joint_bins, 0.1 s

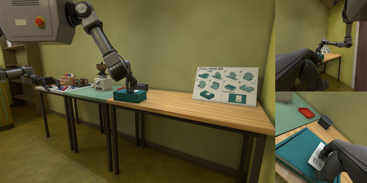R joints -18 29 116 9 -72 41, 369 -419 870, -12 5 -99, 89 -44 -13, 37, tips 15 19 124, 22 69 125, 5 72 125, -11 40 66, -27 38 60. L joints -22 25 120 100 -84 -40, 213 121 933, -47 -64 -61, -48 76 -44, 48, tips 15 -16 124, 23 -79 125, 5 -78 125, -14 -79 122, -35 -79 109. Torso joints 692. Base. Camera -783 -506 1110, 98 2 -21, 1 -100 -2

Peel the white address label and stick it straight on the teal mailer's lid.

127 128 129 128 128 128 120 128 127 129 128 130 128 128 130 128 128 128 128 128 128 128 128 128 128 128 128 128 128 128 128 128 128 128 128 128 128 128 128 128 128 128 128 128 128 128 128 128
